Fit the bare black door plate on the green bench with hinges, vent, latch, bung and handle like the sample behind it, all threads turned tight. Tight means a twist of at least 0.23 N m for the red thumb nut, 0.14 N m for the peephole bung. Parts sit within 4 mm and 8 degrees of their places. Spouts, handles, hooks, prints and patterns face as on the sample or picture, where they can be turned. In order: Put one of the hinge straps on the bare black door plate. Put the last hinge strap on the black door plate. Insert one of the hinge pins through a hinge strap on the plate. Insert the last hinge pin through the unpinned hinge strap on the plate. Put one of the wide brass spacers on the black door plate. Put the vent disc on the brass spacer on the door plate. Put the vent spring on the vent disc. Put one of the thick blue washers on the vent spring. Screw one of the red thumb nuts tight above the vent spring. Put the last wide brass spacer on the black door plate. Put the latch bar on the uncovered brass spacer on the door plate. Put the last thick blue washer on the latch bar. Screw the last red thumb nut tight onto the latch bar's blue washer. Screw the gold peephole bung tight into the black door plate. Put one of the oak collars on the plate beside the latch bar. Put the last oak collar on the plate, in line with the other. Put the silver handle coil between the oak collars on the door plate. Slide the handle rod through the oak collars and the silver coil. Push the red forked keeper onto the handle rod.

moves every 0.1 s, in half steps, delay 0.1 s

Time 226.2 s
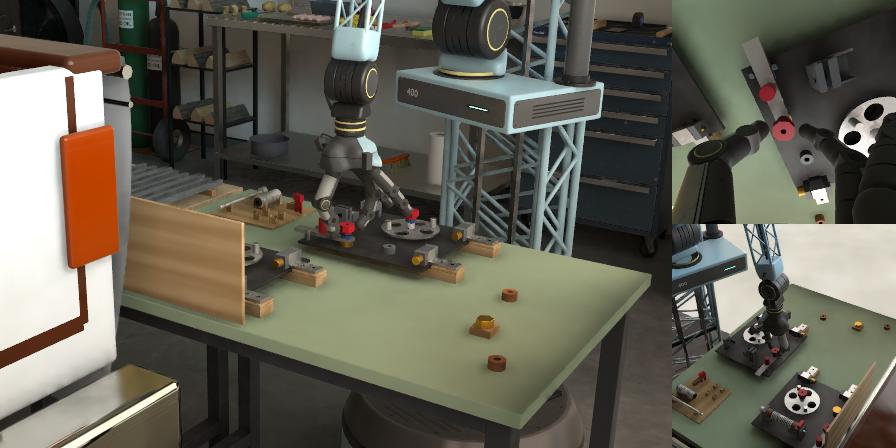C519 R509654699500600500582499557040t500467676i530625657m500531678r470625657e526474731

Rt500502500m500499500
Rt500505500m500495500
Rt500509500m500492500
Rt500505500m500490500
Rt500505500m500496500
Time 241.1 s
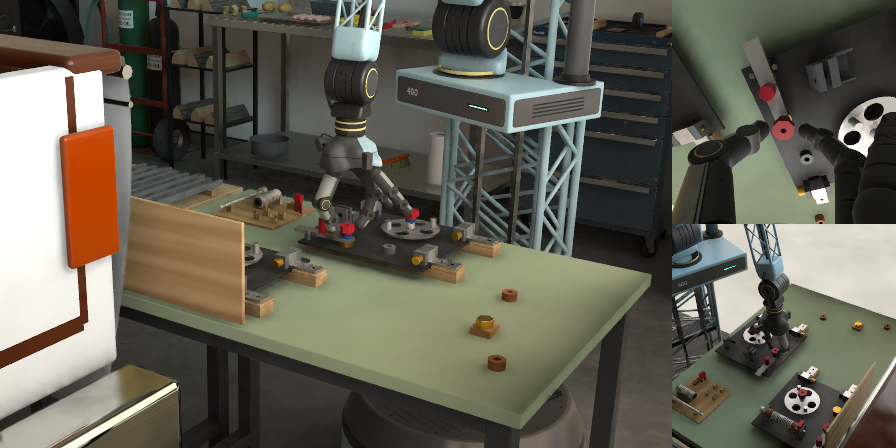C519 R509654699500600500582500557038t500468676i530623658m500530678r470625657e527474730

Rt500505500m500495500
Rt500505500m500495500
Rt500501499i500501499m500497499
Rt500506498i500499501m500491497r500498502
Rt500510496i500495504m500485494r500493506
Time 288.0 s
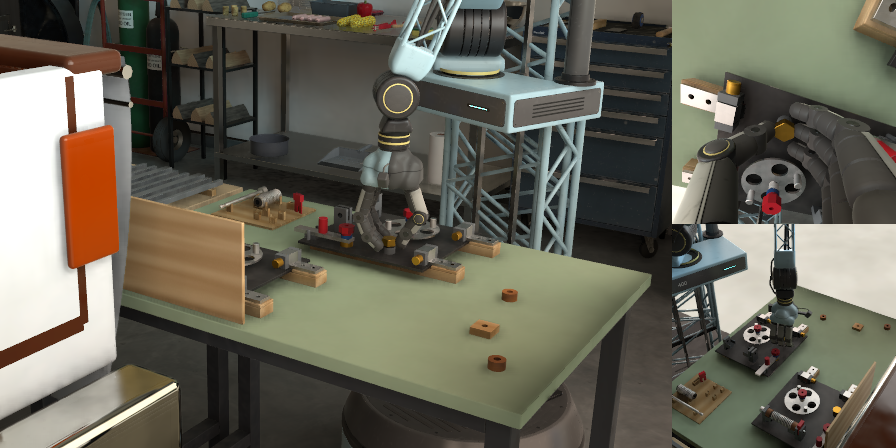C519 R530659690501600500411500546021t500478676i530516677m500522678r470517676e579485702

R500502502500588500500
R500502502500588500500
R500502502500588500500m500491497e536520485
R500502502502586500500
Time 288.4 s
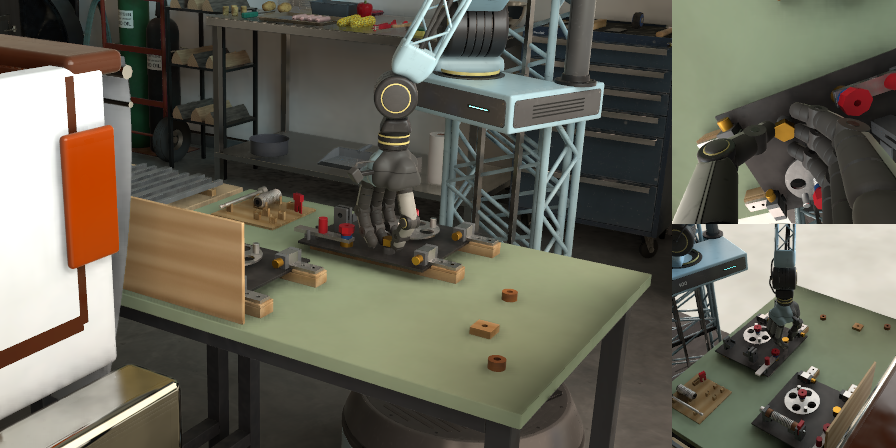C519 R530659690501600499459501591021t500478676i530516677m500522678r470517676e587488699

R500502502502584500500
R500502502500580500500
R500502502500574500500e526516491
R502502502500556500500
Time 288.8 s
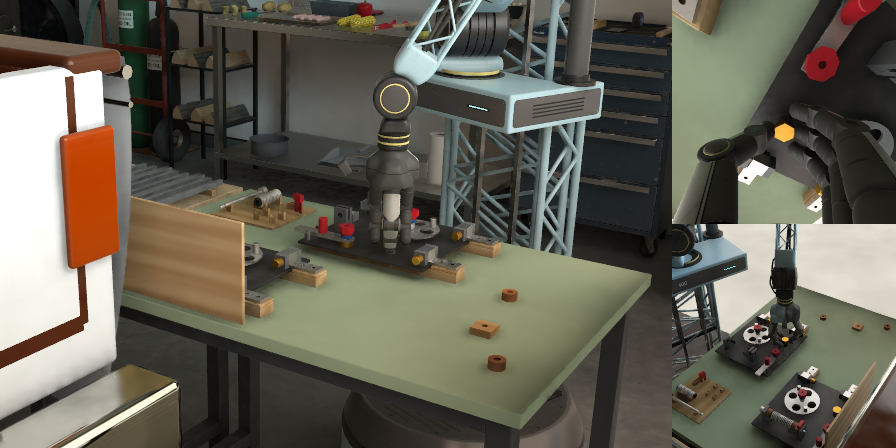C519 R530659690500600500519500598021t500478676i530516677m500522678r470517676e593492697

R502502502500528500500
hold
hold
R502500502502500500500t500507498m500493498
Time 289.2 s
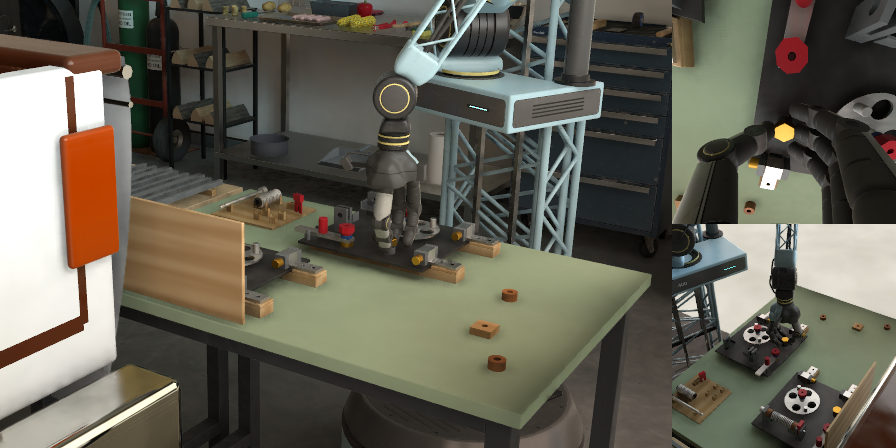C519 R530659690500600499538500593021t500478676i530516677m500522678r470517676e594493696

Rt500503499m500497499
R502502502500500500500t500499500m500501500
Ri500501500r500501500
Rt500499500i500502500m500501500r500502500
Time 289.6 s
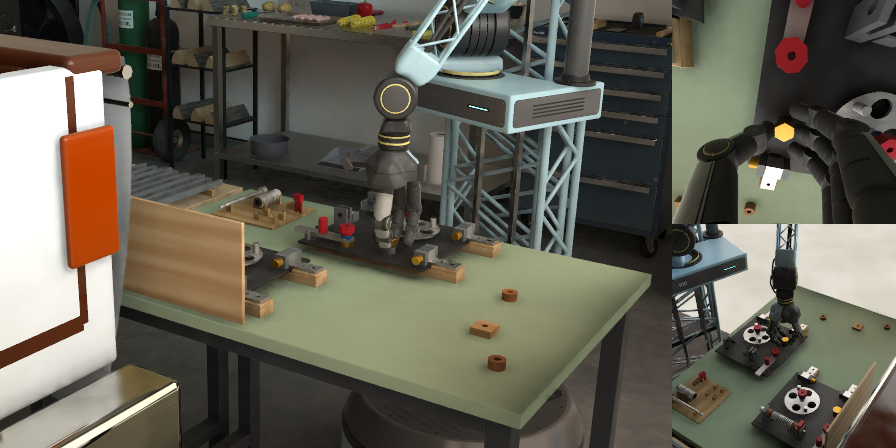C519 R530659690500600500538500592023t500476676i530516677m500523678r470517676e594493696

Rm500501500
Rt500498500i500503500m500502500r500503500
Rt500494500i500508501m500506500r500507501
Rt500492500i500510501m500505500r500508501
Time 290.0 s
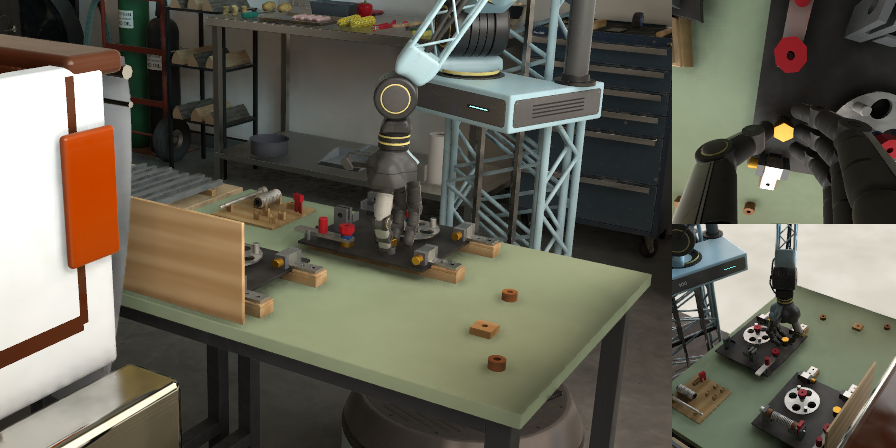C519 R530659690500600500538500593028t500474676i530519677m500525678r470521676e594493696

Rt500494500r500507501
Rt500498500
Ri500502500
R500500500500498500500r500502501
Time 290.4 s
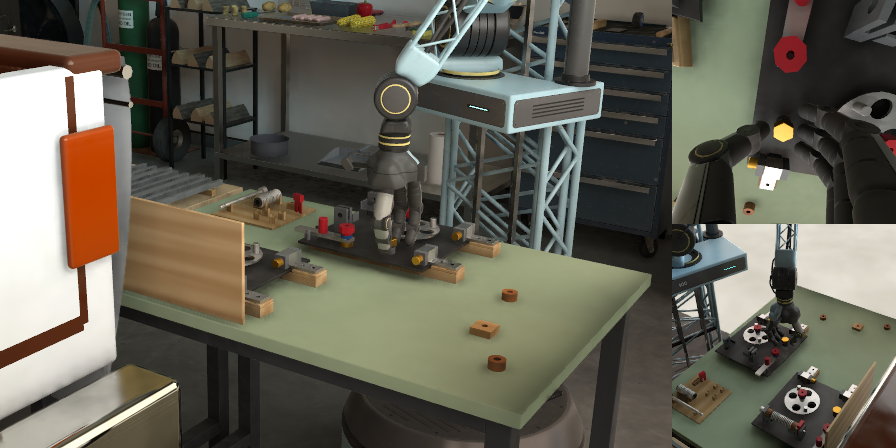C519 R530659690500600500538500593037t500469676i530527678m500529678r470527677e594493696

R500500500500478500500
R498498502500452500500i500501500e486492504
R498498502500432500500
R500500502500420500500e474486509
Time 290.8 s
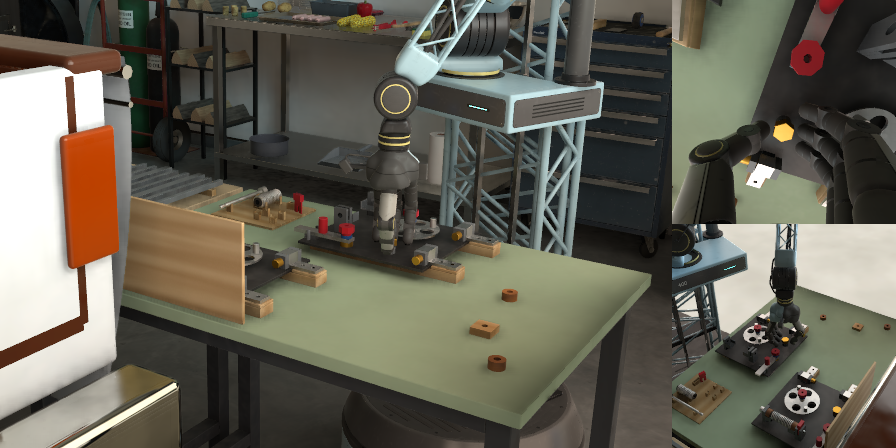C519 R530659690500600500499500600037t500469676i530528678m500529678r470529678e592491697

R500500500500416500500
R498498500500416500500e470484511
R498498500498414500500e468484511
R500500502500414500500
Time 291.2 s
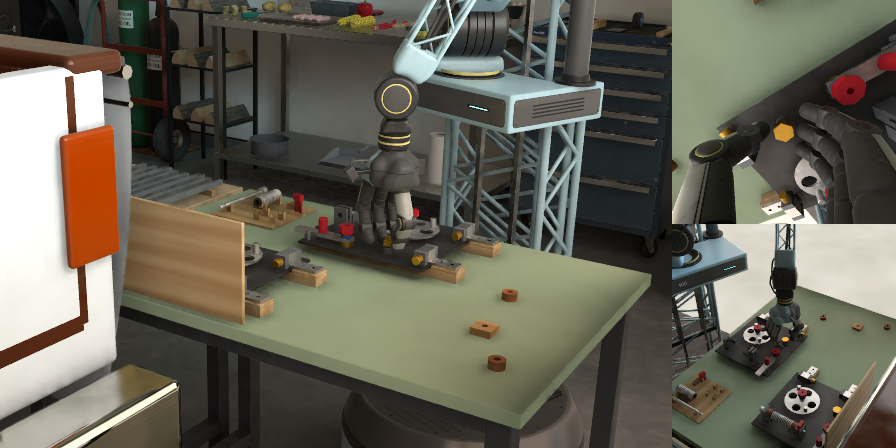C519 R530659690500600500445500584037t500469676i530528678m500529678r470529678e585487700

R500500502500414500500
R498500500500412500500
R498500500500412498500e460484513
R500498500500410498500
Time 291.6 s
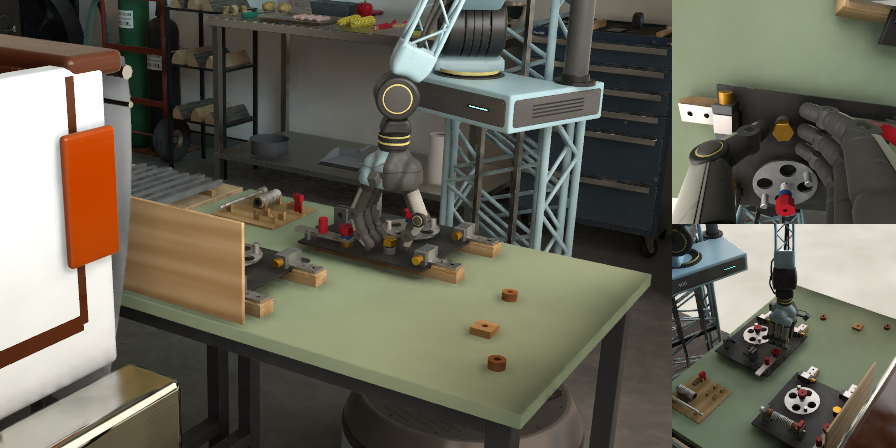C519 R530659690500600500405500532037t500469676i530528678m500529678r470529678e577484703

R500498500500406500500e458484517
R498500502498404500500
R500500500498400500500e449484521
R498498500500396500500
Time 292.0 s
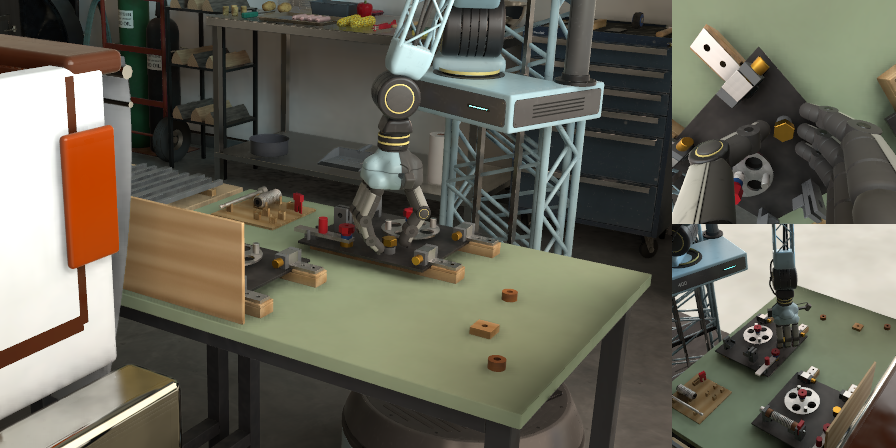C519 R529659690500600500408500460037t500469676i530528678m500529678r470529678e566480707

R500498498500392500500
R500500498500392500500
R498500500500392500500
R500500500500392500500
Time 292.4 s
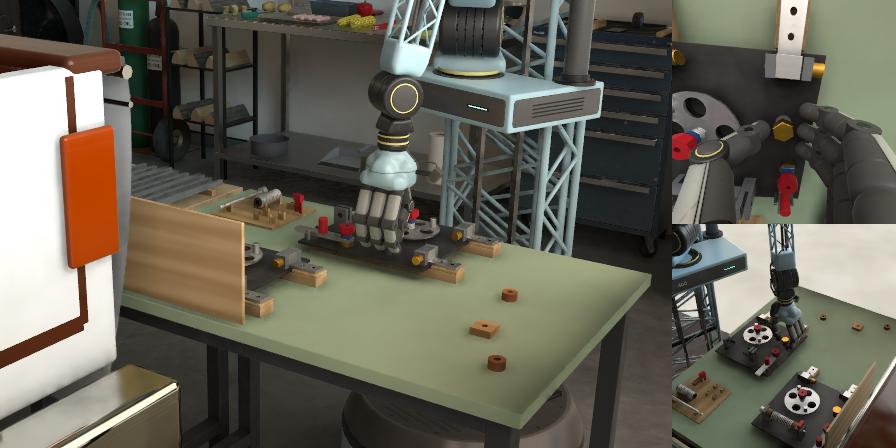C519 R530659690500600500468500405037t500469676i530529678m500529678r470529678e556478711

R502498500500392498500
R500498500500394500500
R500498500500394500500
R502500500500392500500
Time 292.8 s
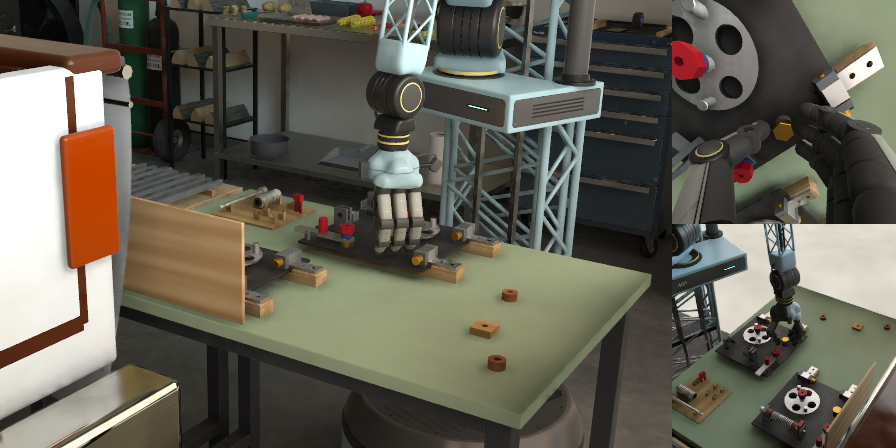C519 R530658690500600500547500412037t500469676i530529678m500529678r470529678e548477715

R500500500500392500500e478500509
R500500502500394500500
R502500500500392500500
R500500502500392500500
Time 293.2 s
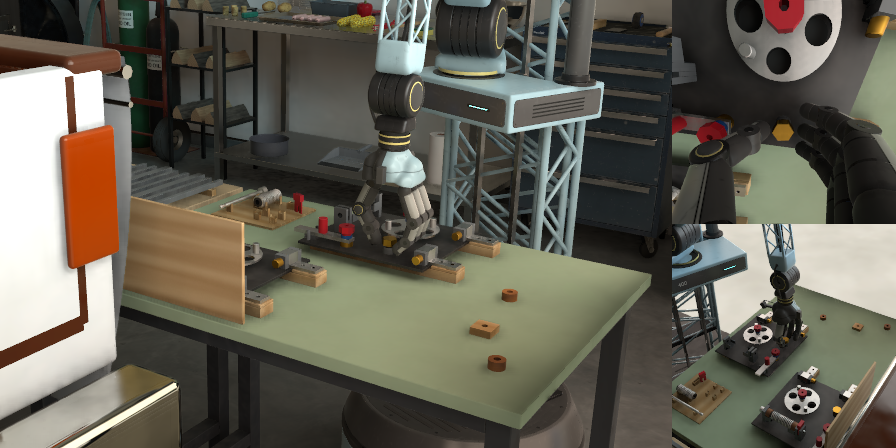C519 R530658690500600500597500475037t500469676i530529678m500529678r470529678e542477717

R500498502500394500500
R502498500500394500500
R500500500500392500500
R498500502500392500500e472502513
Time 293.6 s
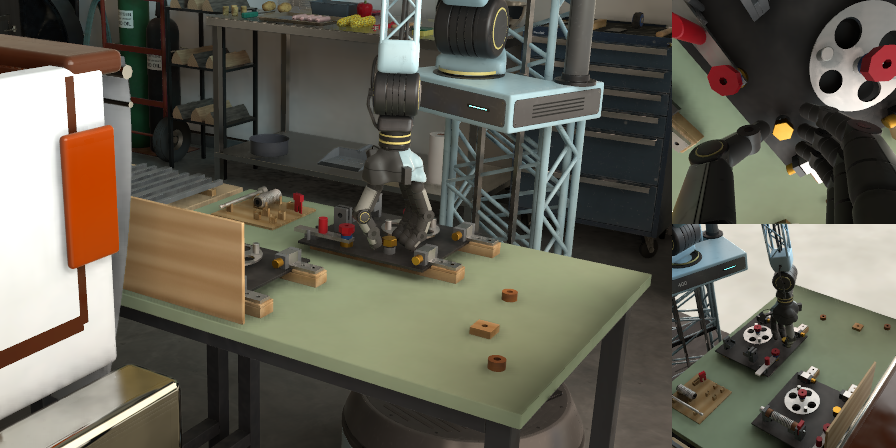C519 R530658690500600500584500555037t500469676i530529678m500529678r470529678e535477721

R500500502500404500500
R502500502500422500500
R500500500500450500500
R498500500500480500500
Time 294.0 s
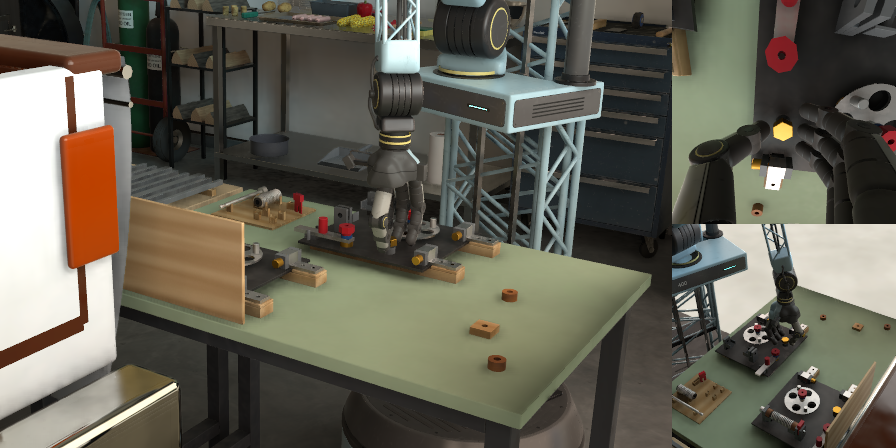C519 R530658690500600500539500592037t500469676i530529678m500529678r470529678e531477723

hold
Rm500499500r500499500
Rt500504500i500497500m500496500r500496500
Rt500508500i500493500m500492500r500492500
Rt500510500i500490500m500495500r500495500
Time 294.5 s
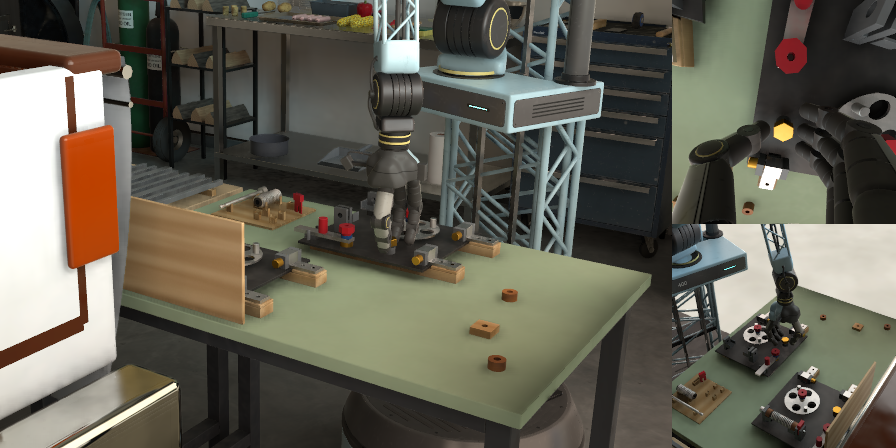C519 R530658690500600500538500593033t500470676i530527678m500527678r470527678e530477723

Rt500505500i500496500m500495500r500494500
Rt500500499i500496500m500495500r500495500
Rt500503499i500501500m500498500r500499500
Rt500507498i500498500m500497499r500498499
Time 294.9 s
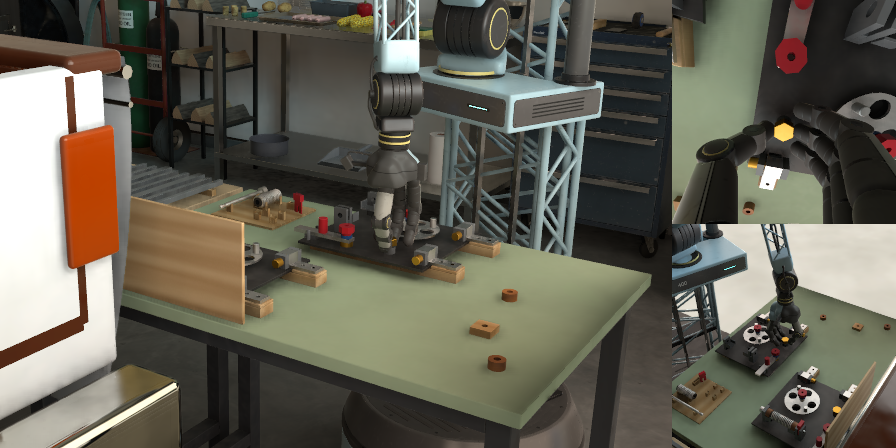C519 R530658690500600500538500593023t500475676i530520678m500521679r470520678e530477723

Rt500511497i500497499m500496498r500498498
R500500500500518500500
R502498502500544500500t500510497i500497499m500494498r500497499
R502498502500572500500m500493498
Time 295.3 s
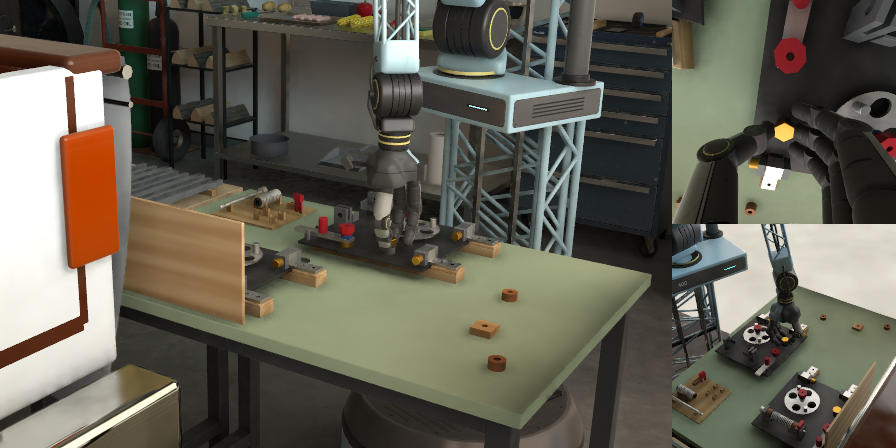C519 R530658690500600500547500588022t500477676i530518677m500522678r470517676e532477722

R502500502500594500500
R502498502500606500500
R502498500500610500500e536498485
R502500500500610500500
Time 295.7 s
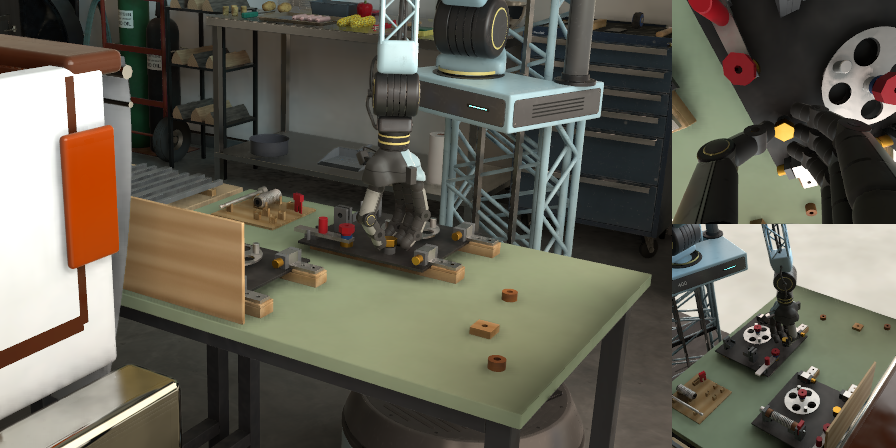C519 R530658690500600500593500537021t500477676i530517677m500522678r470516676e538477719

R502498500500610500500
R500498500500610500500
R500500500500610500500
R500500500500610500500
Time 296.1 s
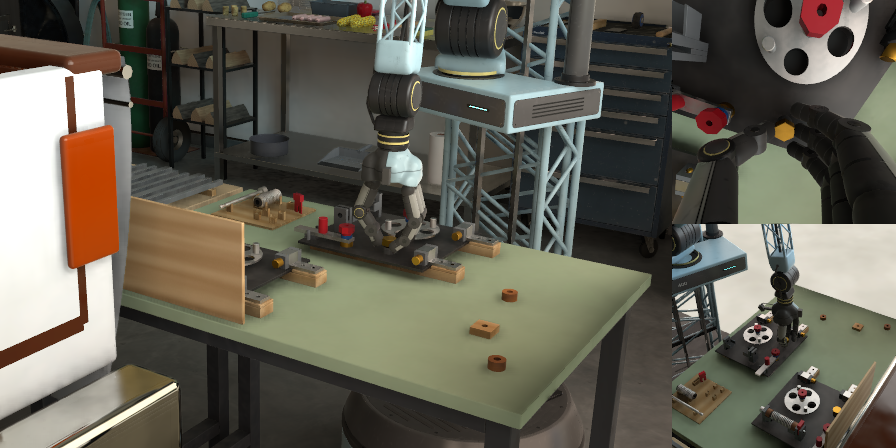C519 R530658690500600500590500457021t500477676i530517677m500522678r470516676e543477717

R502498498500610500500e536502483
R500498498500610500500
R500500498500610500500i500499500m500492498r500499500
R500500500500610500500
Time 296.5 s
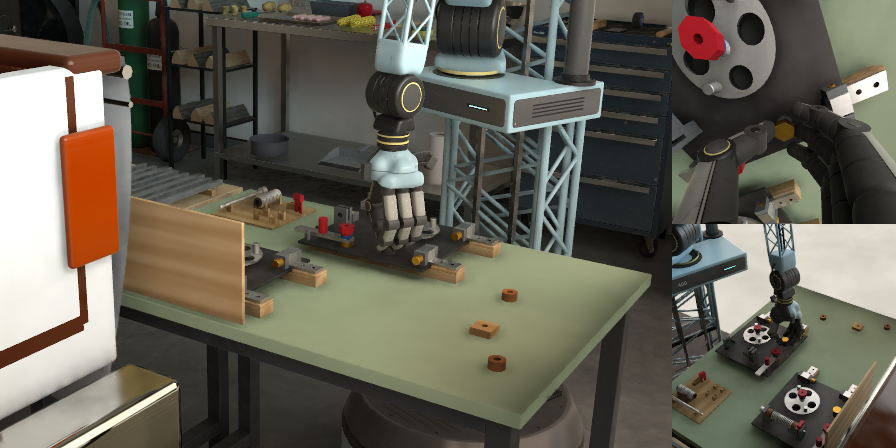C519 R530658690500600500529500404021t500478676i530517677m500522678r470516676e550477714

R500498500500610500500
R500500498500610500500e551508479
R498500498500610500500
R500498500502610500500
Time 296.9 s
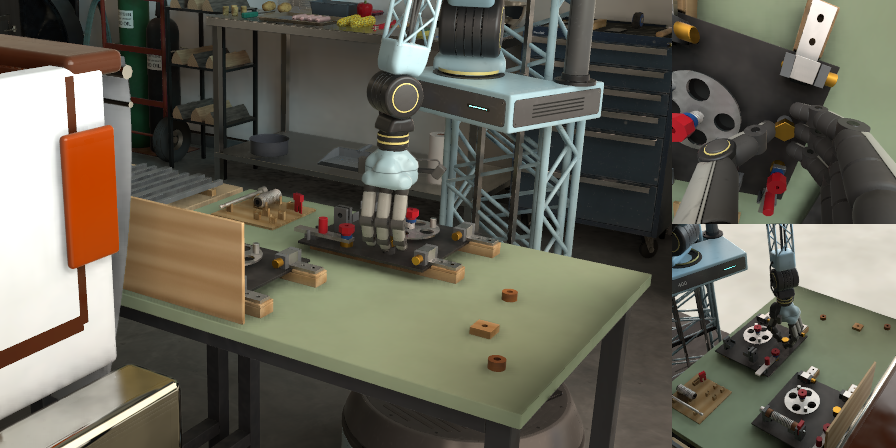C519 R530659690501600500449500414021t500478676i530516677m500522679r470515676e559478710

R498500500502610500500
R498500500500606502500
R498500500500600502500
R498500500500598500500e553518479
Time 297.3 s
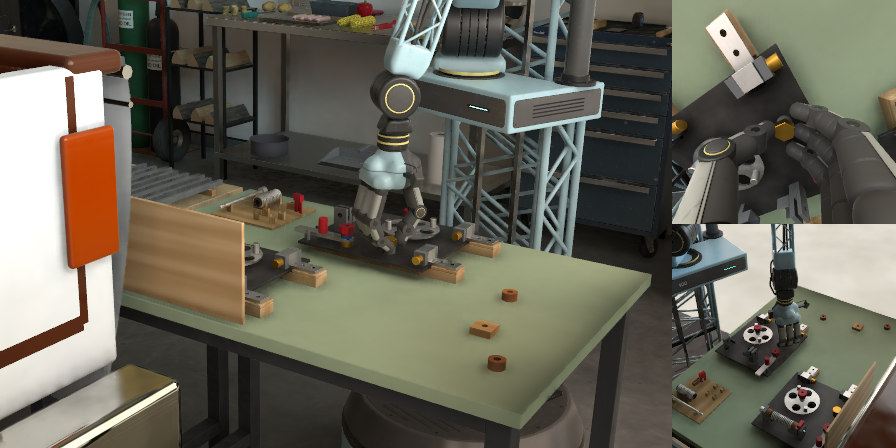C519 R530659690500600500402500479021t500478676i530516677m500522679r470515676e570481705

R498500500500594500500
R498500502500590500500
R498500502500588500500e544518481
R500500502502588500500t500510497i500499500
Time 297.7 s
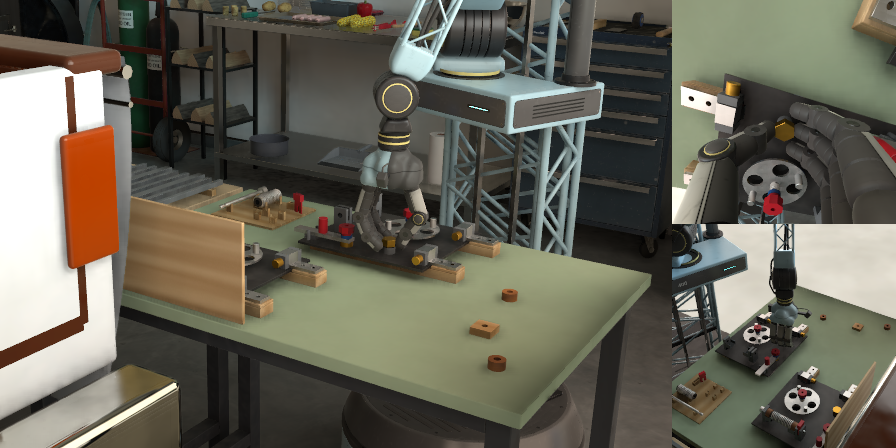C519 R530659690501600499412501547021t500478676i530516677m500522679r470515676e580485701

R500500502502586500500m500492497
R500500502500586500500m500491497
R500500502500586500500e534518489
R500500502500586500500
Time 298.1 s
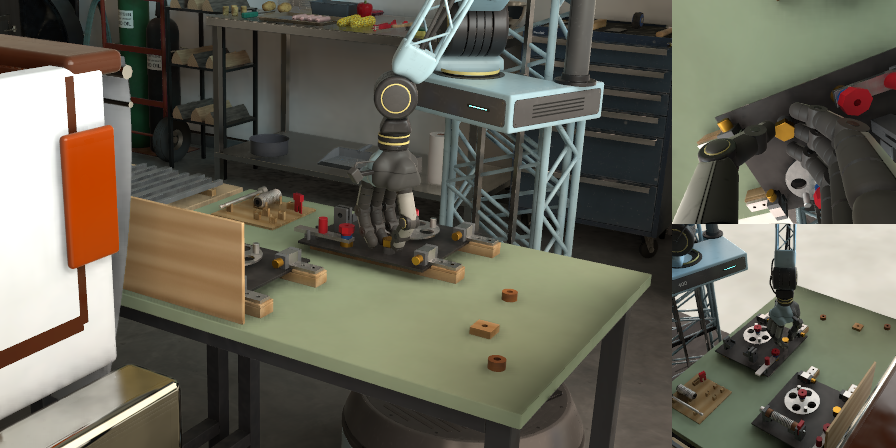C519 R530659690500600500460500592021t500478676i530515677m500522679r470515676e588489698

R500500502500584500500e532518489
R500500504500580500500
R502500502502572500500
R502500502502554500500
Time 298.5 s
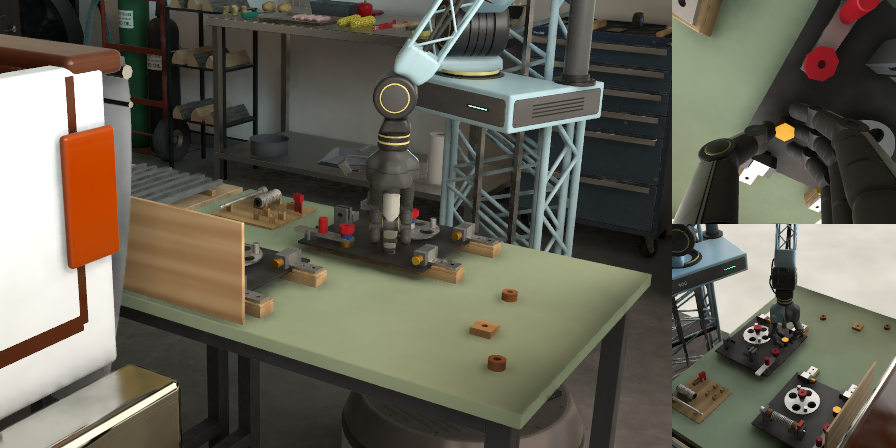C519 R530659690500600500527500596021t500478676i530515677m500522679r470515676e594493696

R502500504500526500500
hold
hold
Rt500507498m500493498
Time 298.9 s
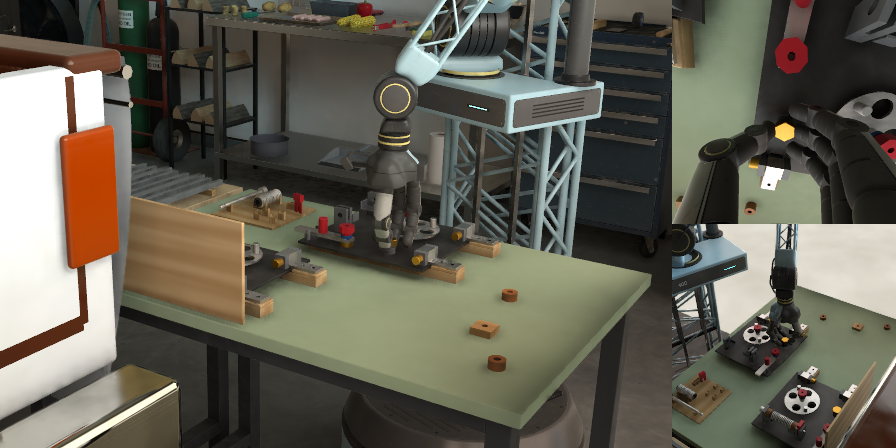C519 R530659690500600500538500592021t500478676i530515677m500522679r470515676e595493696

Rt500503499m500497499
Rt500499500m500501500
R502500502i500501500r500501500
Ri500502500m500501500r500502500
Rt500500499m500501500
Rt500498500i500504500m500503500r500504500
Rt500494500i500508501m500506500r500508501
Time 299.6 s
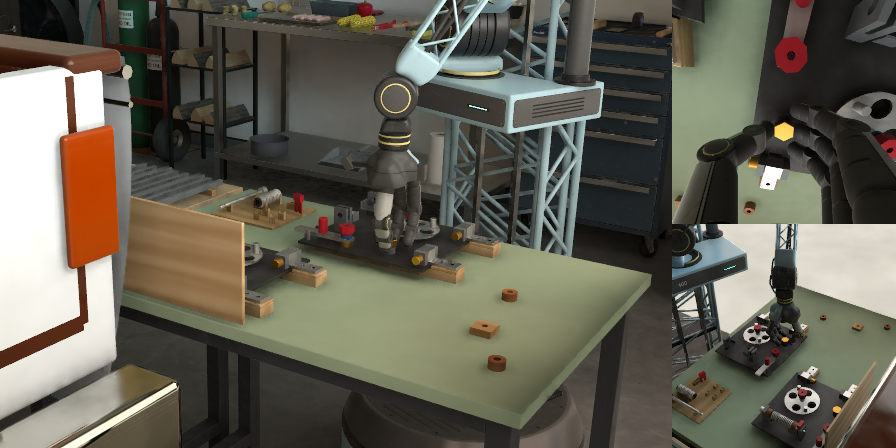C519 R530659690500600500538500593026t500475676i530517677m500524679r470517676e595493696

Rt500492499i500510501r500510501
Ri500508501m500503499r500508501
Rt500497500i500505501r500505501
Rt500500501i500503500
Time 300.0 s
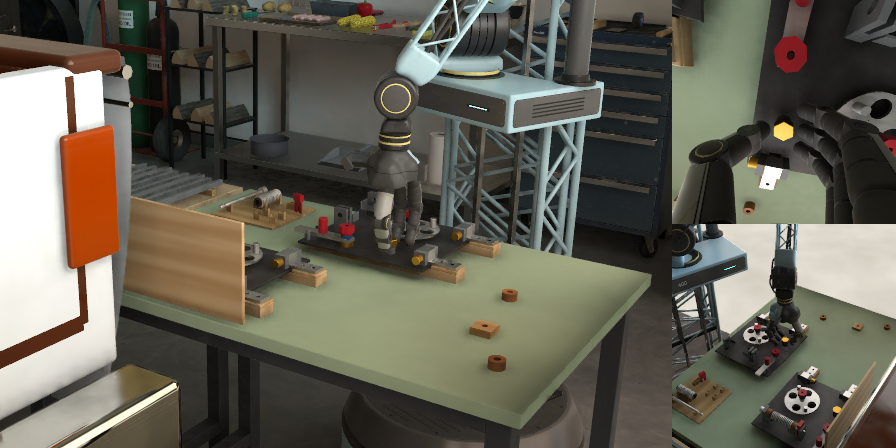C519 R530659690500600500538500593037t500468676i530527678m500529678r470526677e595493696

R500500500500498500500t500501500r500502500
R500500500500476500500i500501500e498500500
R498498502500448500500r500501500
R498498502500430500500
